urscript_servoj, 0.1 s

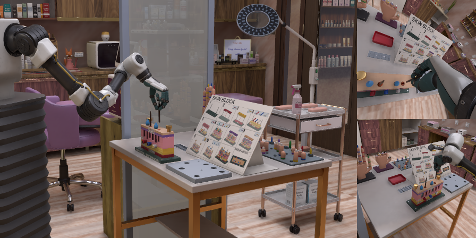R joints 18 33 102 1 -101 57, 456 -487 231, 0 0 -100, 46 -89 0, 0, tips 15 37 124, 24 52 125, 6 51 125, -10 41 64, -21 39 58. Torso joints 438. Base. Camera -1438 -1453 588, 89 41 -19, 42 -91 0
servoj([0.3186, 0.5797, 1.7744, 0.0108, -1.7622, 1.0034])
rq_move(255)
set_thumb([0.015, 0.037, 0.124])
set_index([0.024, 0.052, 0.125])
set_middle([0.006, 0.051, 0.125])
set_ring([-0.010, 0.041, 0.064])
set_little([-0.021, 0.039, 0.058])
set_torso([0.438])
set_base([0.000, 0.000, 0.0000])

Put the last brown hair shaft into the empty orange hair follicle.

servoj([0.3076, 0.5682, 1.7670, -0.0081, -1.7435, 0.9933])
set_thumb([0.015, 0.037, 0.123])
set_index([0.024, 0.051, 0.126])
set_little([-0.021, 0.039, 0.059])
set_base([0.000, 0.000, 0.0002])
